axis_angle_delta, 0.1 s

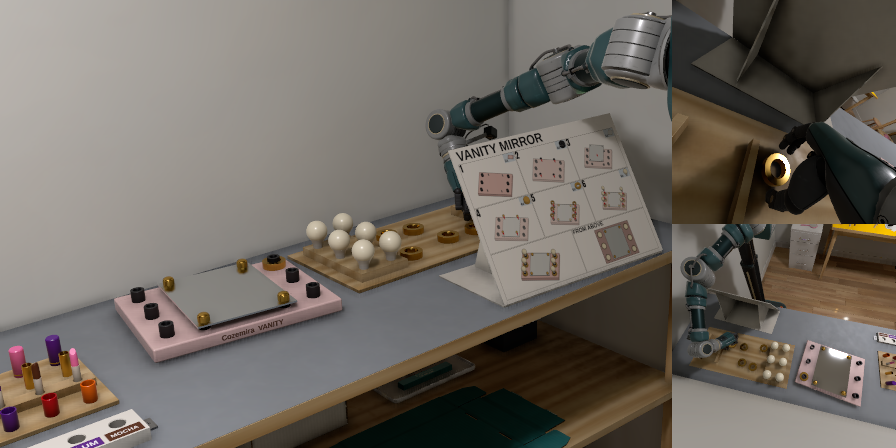R -14 -638 35, 0 1 -100, 29 96 1, 60, tips 15 10 124, 24 84 125, 6 85 125, -10 41 66, -21 39 59. Base. Camera 1253 727 677, -52 -79 -32, -82 57 -7

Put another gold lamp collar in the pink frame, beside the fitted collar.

position: 0.0 0.0 -1.1; rotation: -0.99 0.12 -0.09 0.4; gripper: 6.0; thumb: 0.0 0.0 0.0; middle: 0.0 0.0 0.0; ring: 0.0 0.0 0.0; little: 0.0 0.0 -0.1
